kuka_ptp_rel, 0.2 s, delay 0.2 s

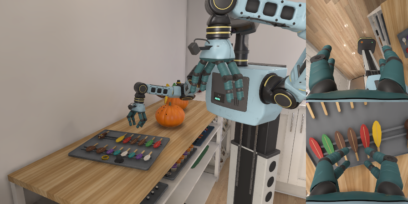R joints -43 47 51 118 65 -92 58, 301 -513 107, 17 1 -98, 43 -90 7, 34, tips 19 -25 131, 19 25 131, -19 26 131, -19 -26 131. L joints 150 39 -127 85 -48 102 -55, 450 238 457, 0 0 -100, 0 -100 0, 112, tips 19 66 131, 19 -66 131, -19 -66 131, -19 66 131. Torso joints 760. Base. Camera 907 668 587, -51 -82 -25, -85 53 -1

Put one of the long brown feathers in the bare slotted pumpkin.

R: PTP_REL {A1 1.86, A2 2.43, A3 -4.41, A4 -1.94, A5 0.72, A6 1.42, A7 -0.28}
R: GRIP(33.3)
